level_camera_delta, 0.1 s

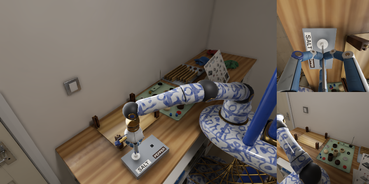R -59 685 507, -1 100 2, -18 -3 98, 1, tips 0 -8 132, 8 5 131, -7 4 131. Base. Camera 812, -3 56 83, 100 6 0

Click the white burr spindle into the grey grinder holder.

R500506499500500500510t500517485i479487478m520487479 B500500500
